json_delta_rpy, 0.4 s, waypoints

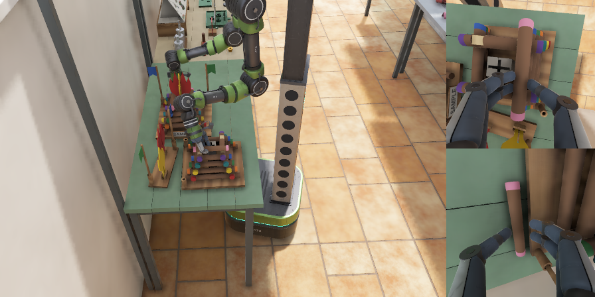R 528 -57 873, -6 25 -97, -24 94 26, 29, tips 0 -24 145, 12 23 146, -12 23 146. L 216 452 997, -29 -18 -94, -29 95 -10, 18, tips 0 18 145, 12 -16 146, -12 -17 146. Base. Camera -189 1609 2203, 19 -68 -71, -97 -23 -4

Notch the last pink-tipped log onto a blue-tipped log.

{"right": {"position": {"x": 2.4, "y": -1.8, "z": -30.7}, "grip": 0.22, "thumb": {"thumb_x": 0.0, "thumb_y": 1.5, "thumb_z": 0.0}, "index": {"index_x": 0.0, "index_y": -1.9, "index_z": 0.0}, "middle": {"middle_x": 0.0, "middle_y": -1.9, "middle_z": 0.0}}, "left": {"position": {"x": 2.4, "y": -3.7, "z": -17.0}, "rotation": {"roll": -0.5, "pitch": 2.1, "yaw": -0.6}, "grip": 0.03, "thumb": {"thumb_x": 0.0, "thumb_y": -1.5, "thumb_z": -0.5}, "index": {"index_x": 0.0, "index_y": 1.0, "index_z": -0.5}, "middle": {"middle_x": 0.0, "middle_y": 1.5, "middle_z": -0.5}}, "base": {"forward": 0.0, "left": -0.1, "turn_left": 0.0}}
